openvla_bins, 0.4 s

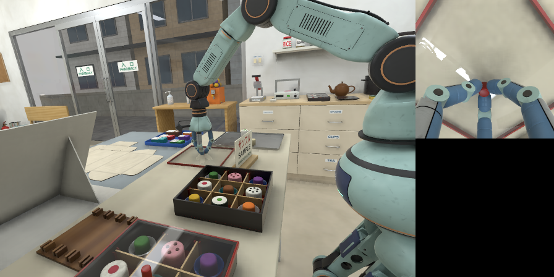R -22 52 894, 8 96 27, 15 -28 95, 7, tips 0 -12 146, 9 6 146, -10 6 146. Base. Camera 320, -7 -96 -27

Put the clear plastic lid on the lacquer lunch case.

126 98 120 128 128 128 19 128 128 128 128 128 128 128 128 128 128 128 128
